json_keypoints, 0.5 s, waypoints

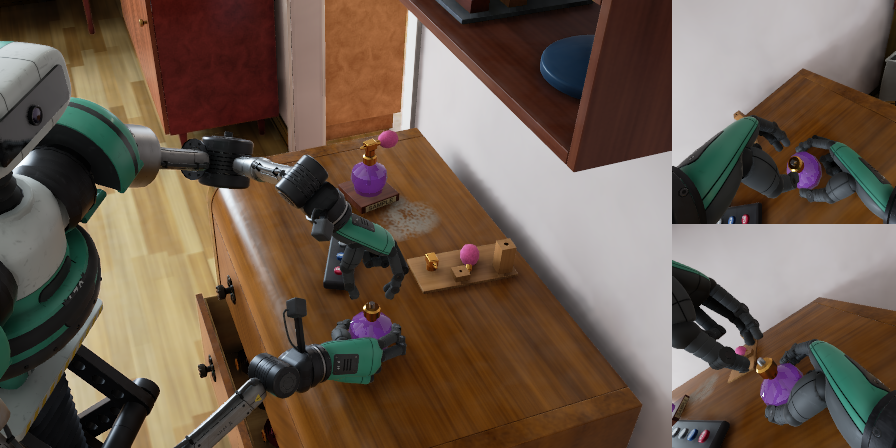R 512 199 41, 5 92 -39, 100 -5 1, 66, tips 15 6 124, 23 86 125, 6 88 125, -10 42 56, -22 42 51. L 510 203 127, 4 -14 -99, -94 -33 1, 40, tips 15 -19 124, 23 -74 125, 6 -74 125, -10 -40 66, -22 -39 59. Base. Camera 649 -733 1020, -16 76 -63, 98 21 0
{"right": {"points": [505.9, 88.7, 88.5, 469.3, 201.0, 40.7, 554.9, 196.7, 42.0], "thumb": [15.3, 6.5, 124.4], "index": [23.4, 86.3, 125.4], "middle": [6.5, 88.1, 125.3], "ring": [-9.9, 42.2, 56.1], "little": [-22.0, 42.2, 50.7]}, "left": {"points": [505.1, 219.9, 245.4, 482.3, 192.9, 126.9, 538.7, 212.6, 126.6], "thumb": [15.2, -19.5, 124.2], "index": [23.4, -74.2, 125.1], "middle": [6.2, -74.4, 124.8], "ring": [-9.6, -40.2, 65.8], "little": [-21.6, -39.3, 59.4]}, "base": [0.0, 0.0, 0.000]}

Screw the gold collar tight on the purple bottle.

{"right": {"points": [506.0, 88.4, 88.1, 476.2, 200.7, 41.3, 547.6, 197.0, 41.6], "thumb": [16.3, 27.8, 122.5], "index": [22.7, 75.2, 124.4], "middle": [6.3, 78.0, 123.7], "ring": [-10.4, 41.7, 56.8], "little": [-21.6, 42.2, 50.5]}, "left": {"points": [505.0, 207.4, 244.9, 491.3, 178.1, 125.5, 530.9, 223.4, 125.0], "thumb": [15.2, -18.6, 124.2], "index": [23.5, -74.5, 125.6], "middle": [6.4, -74.7, 124.7], "ring": [-9.6, -40.0, 65.2], "little": [-21.3, -39.4, 58.8]}, "base": [0.1, -0.1, 0.000]}
